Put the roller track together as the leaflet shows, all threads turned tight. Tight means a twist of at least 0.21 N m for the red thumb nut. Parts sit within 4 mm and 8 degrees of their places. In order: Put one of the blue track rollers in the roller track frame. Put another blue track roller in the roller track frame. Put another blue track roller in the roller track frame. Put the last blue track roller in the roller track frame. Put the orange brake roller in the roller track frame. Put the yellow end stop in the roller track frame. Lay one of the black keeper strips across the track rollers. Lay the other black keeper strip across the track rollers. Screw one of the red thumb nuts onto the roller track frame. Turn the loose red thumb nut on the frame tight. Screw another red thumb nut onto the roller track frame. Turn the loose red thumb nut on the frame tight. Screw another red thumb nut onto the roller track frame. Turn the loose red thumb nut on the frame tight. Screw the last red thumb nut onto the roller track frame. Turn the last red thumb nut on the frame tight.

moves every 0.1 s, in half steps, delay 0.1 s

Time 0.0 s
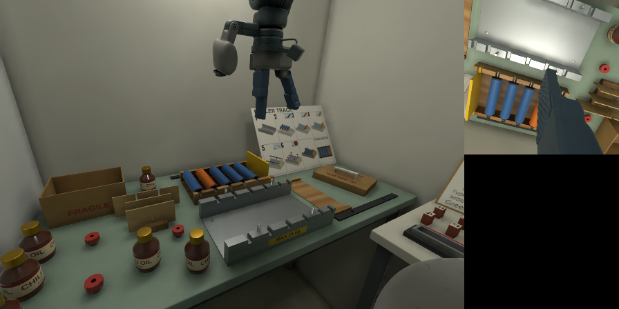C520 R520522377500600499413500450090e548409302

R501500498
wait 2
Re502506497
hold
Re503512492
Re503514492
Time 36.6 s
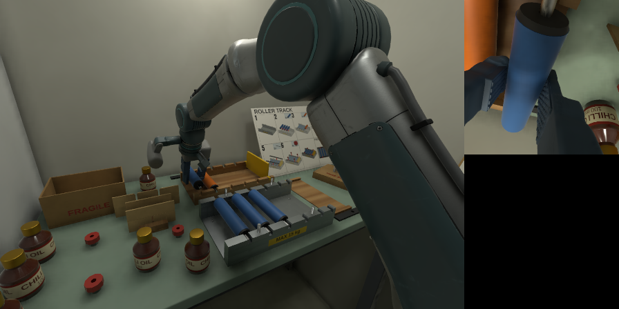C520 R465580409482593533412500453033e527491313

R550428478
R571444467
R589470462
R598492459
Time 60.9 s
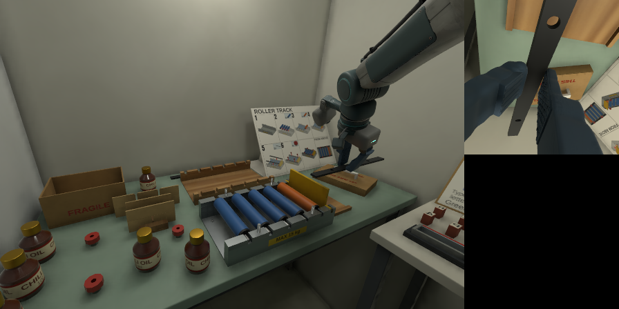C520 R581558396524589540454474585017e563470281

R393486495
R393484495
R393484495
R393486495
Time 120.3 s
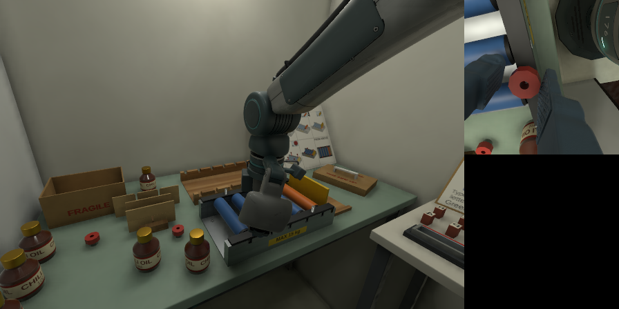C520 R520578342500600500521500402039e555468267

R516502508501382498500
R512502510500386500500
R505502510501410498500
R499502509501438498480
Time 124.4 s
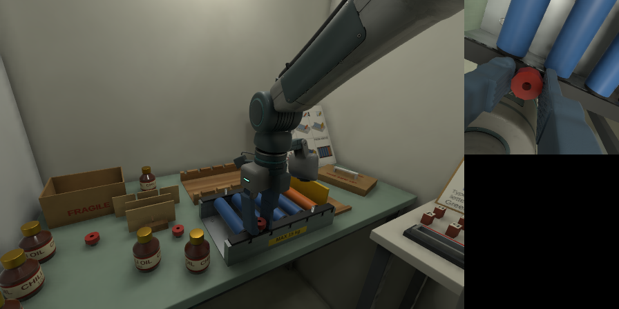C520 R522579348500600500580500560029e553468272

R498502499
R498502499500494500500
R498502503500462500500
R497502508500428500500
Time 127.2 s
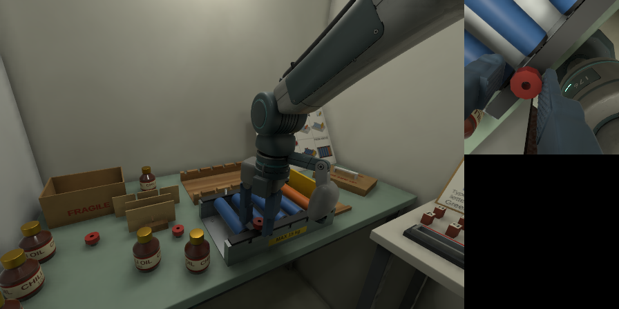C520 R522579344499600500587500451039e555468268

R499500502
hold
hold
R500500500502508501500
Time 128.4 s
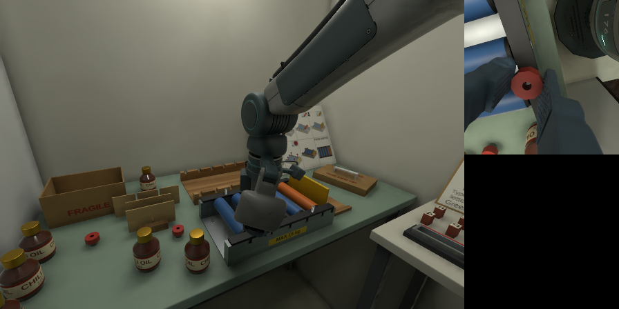C520 R518579342501600500472500404028e554468269

R488500507501618503500
R489500510501618503500
R492500512501618503500
R494500513502618504500
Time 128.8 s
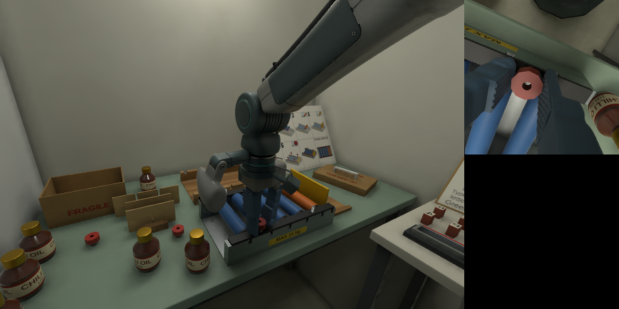C520 R516579344501600499407500462028e553468272

R499500513503618502500
R501502513502618501500
R504502512501618503500
R507502512501618503500
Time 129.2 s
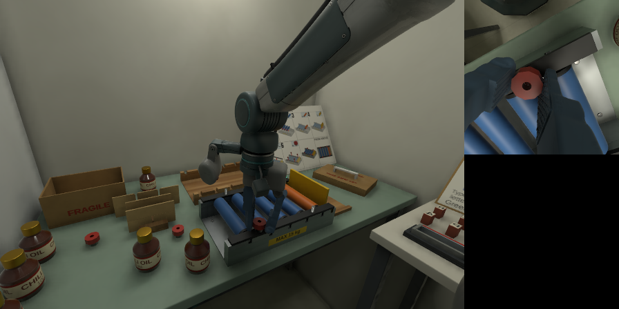C520 R516579347500600499413501549028e552468274

R508502510502618501500
R512502508503618499500
R511502505503618499500
R513502501502618501500
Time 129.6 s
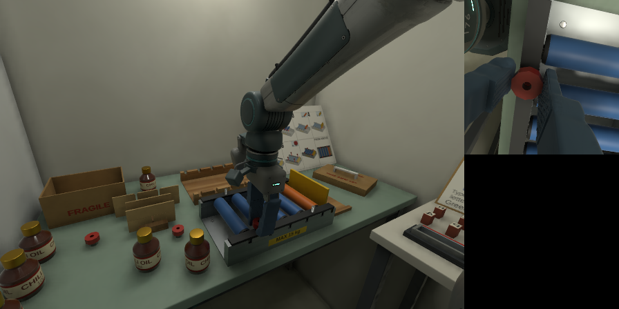C520 R518579349500600499484501599028e552468275

R513502499502618501500
R512502496503616499500
R510502495501604498500
R507502493500588500500
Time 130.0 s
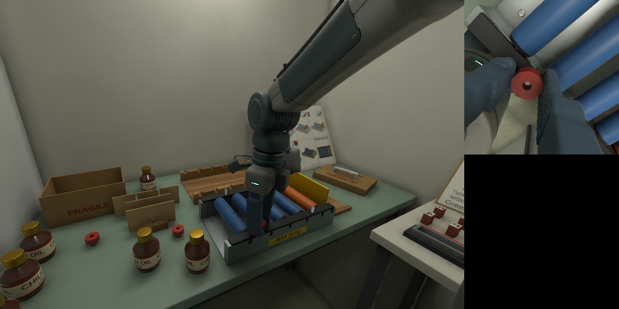C520 R521579348499600500564500577028e553468273

R503502495500552500500
hold
R500502500500502500500
hold
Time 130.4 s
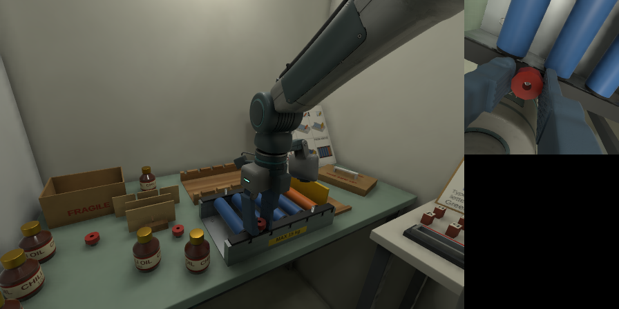C520 R522579348500600500580500560028e553468272

R499502502501500498510
hold
hold
hold
R501502498500492500500
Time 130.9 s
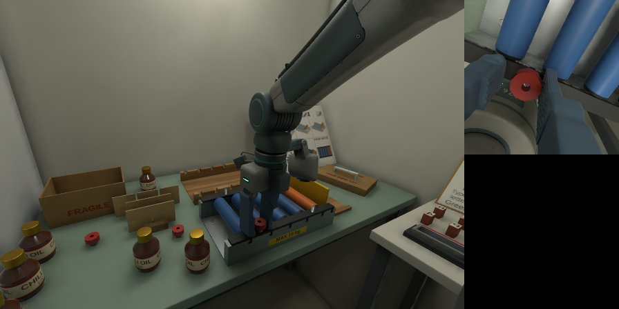C520 R522579348500600500580500560038e553468272

R499502502500462500500
R497500508500428500500
R492500509500404500500
R487502506500390500500
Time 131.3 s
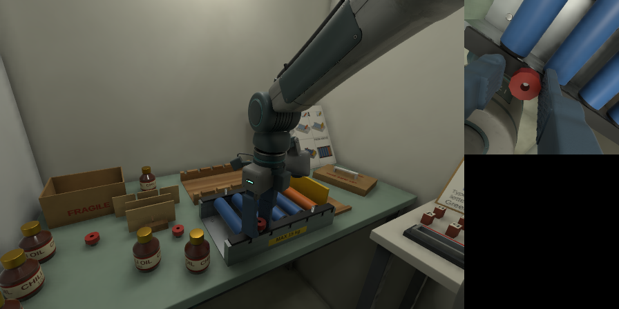C520 R521579349500600500552500585038e552468274

R483502501501382498500
R484502499501382498500
R484502495500382500500
R485502490500382500500
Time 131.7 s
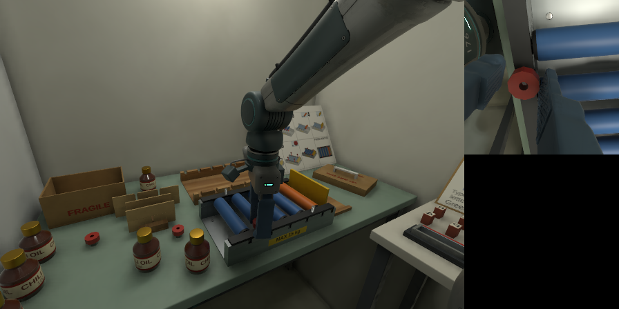C520 R517579350501600500467500594038e552468275

R487500487500382500500
R491500485500382500500
R495502482500382500500
R498502482500384500500
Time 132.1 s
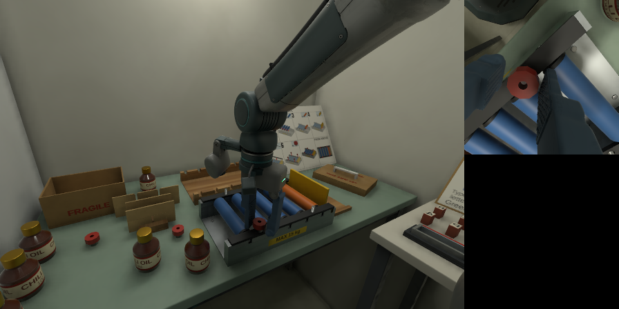C520 R515579347500600500406500533038e552468273

R502502482500384500500
R505502482498382499500
R508500484498382499500
R511500486500382500500
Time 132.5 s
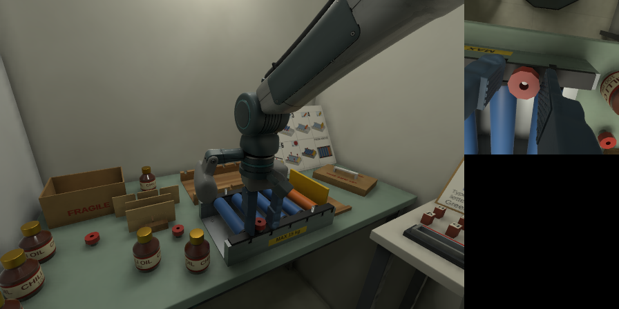C520 R515579343500600500415500447038e554468270

R515502488501382498500
R517502492499382497500
R518502498499382497500
R519502500500382500500
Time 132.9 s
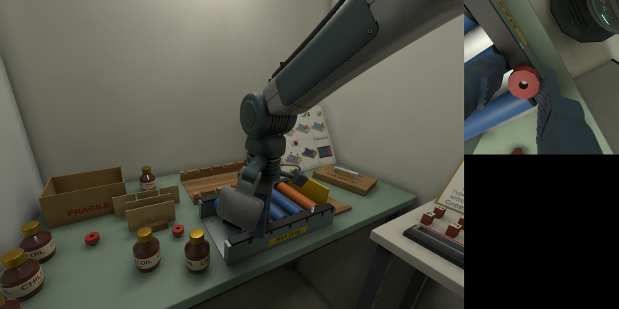C520 R518579341500600500489500401038e555468268

R517502504500382500500
R515502507501384498500
R511502509501396498500
R505502510501414498480
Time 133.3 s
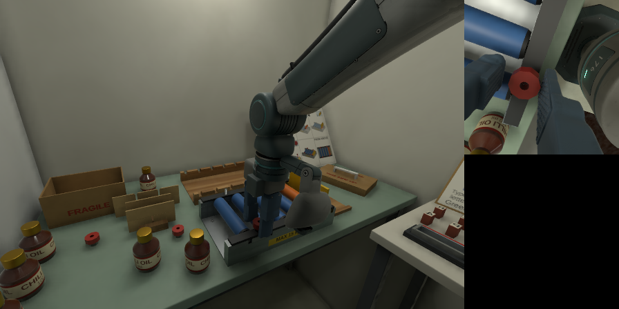C520 R522579343499600500569501428038e555468267

R502502508501450498500
R501500503501484498500
hold
R500500500500500500500
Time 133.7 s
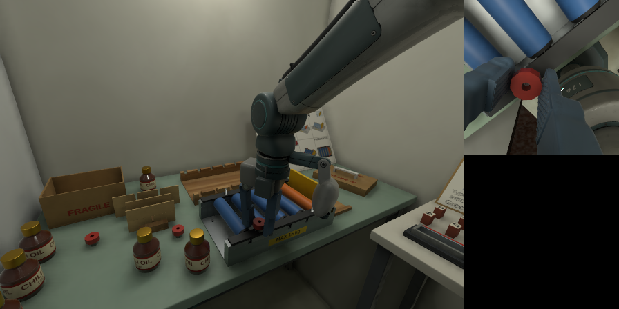C520 R522579344500600500588500453029e554468269

hold
R500500500500504500500
R499500497500522500500
R496500495502546501500
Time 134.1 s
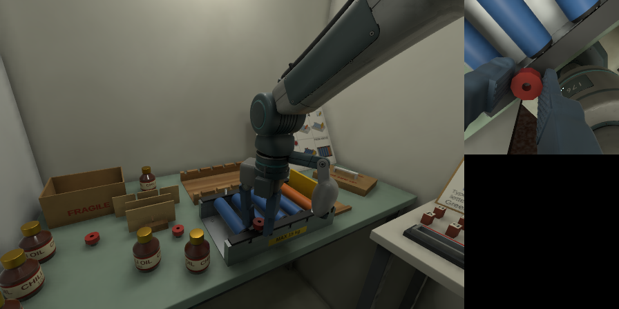C520 R522579344500600500585500447028e554468269

R493500493502578501500
R489500491499604502500
R485500493499616502500
R486500496501618503500
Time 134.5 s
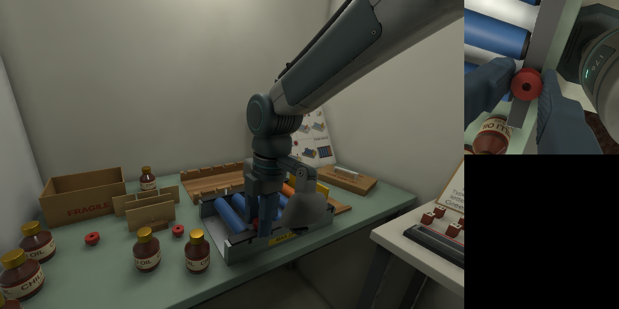C520 R520579342501600500529500404028e555468268

R484500499501618503500
R484500502501618503500
R487500506501616503500
R487500509501616503500
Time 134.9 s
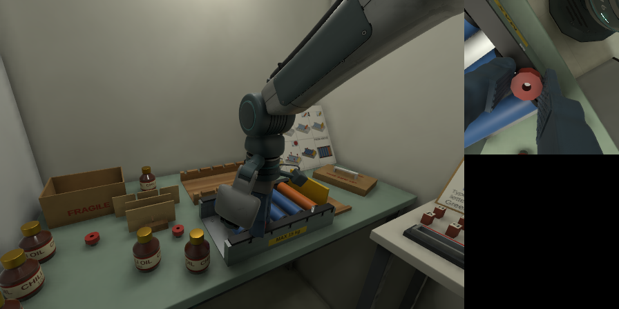C520 R517579343501600500443500418028e554468270

R491500511501618503500
R491500513502618504500
R496500514503618502500
R500500514501618503500
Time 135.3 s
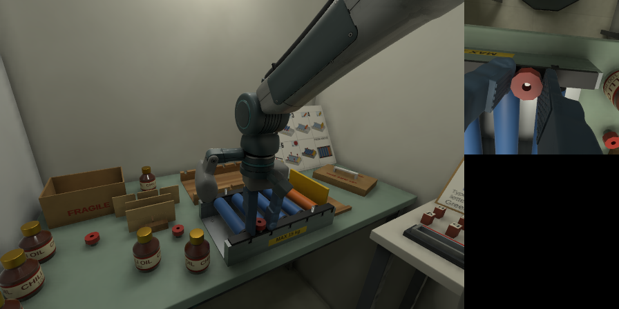C520 R515579345500600500400500493028e553468272

R503500514501618503500
R506500513502618501500
R509500513502618501500
R511500509502612501500
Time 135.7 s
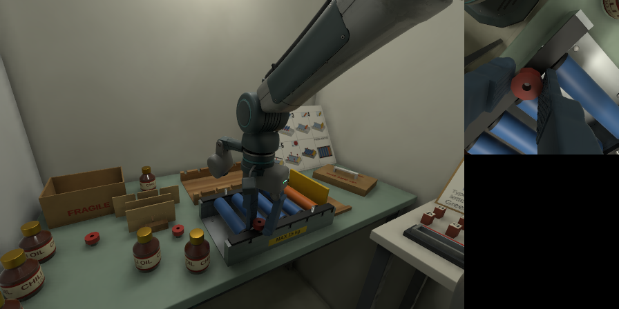C520 R516579348500600499432500574028e552468274

R510500507502588501500
R508500503502566501500
R506502502500562500500
R506502502500564500500
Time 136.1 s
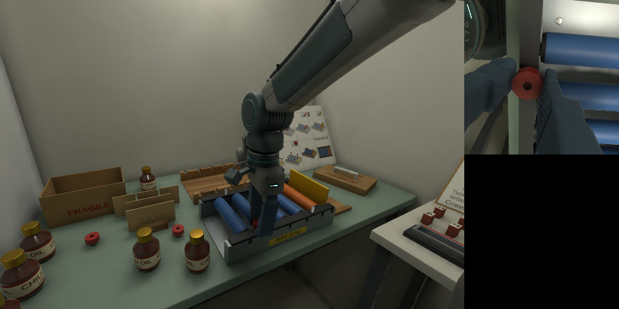C520 R518579349500600500484500599027e552468274

R507500500502560501500
R507502500502552501500
R506502499500532500500
hold
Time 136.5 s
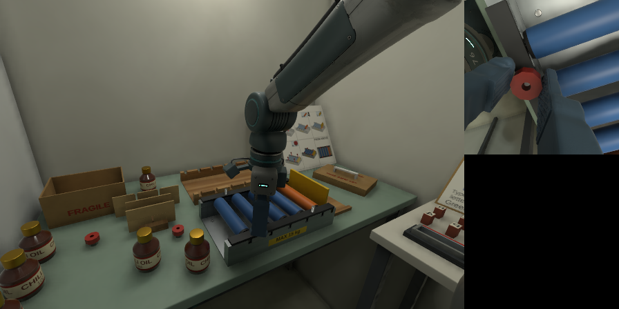C520 R520579349500600500519500598029e552468274

hold
R503502499500516500500
R504502498500532500500
R506502499500536500500
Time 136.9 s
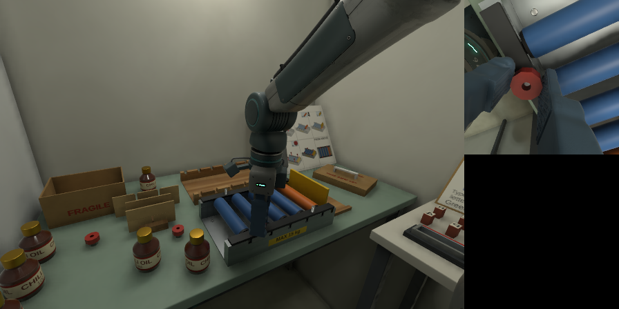C520 R520579349500600500530500595029e552468274

R505502496500532500500
R504502498503520499500
R501502498503508499500
R501502498500502500500
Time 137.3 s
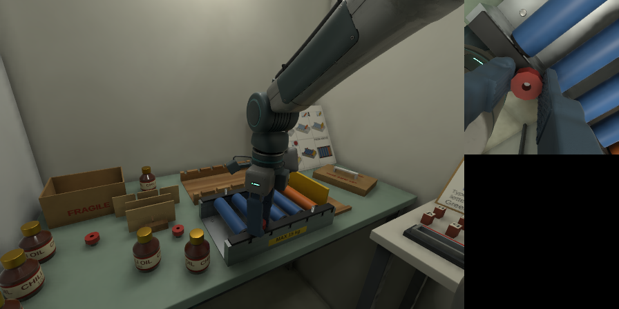C520 R520579349500600500545500589029e553468273

hold
R501502498500500500510
R502502501
R503502502
hold
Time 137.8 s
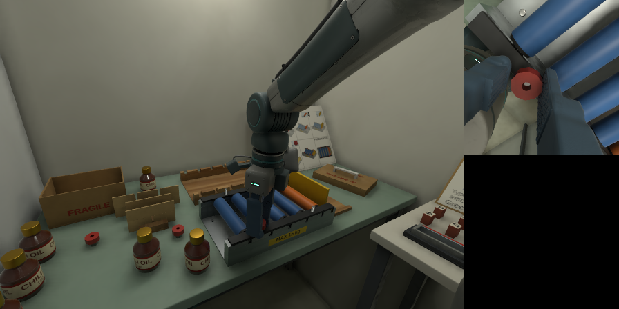C520 R521579349500600500545500589039e552468273

hold
hold
hold
hold
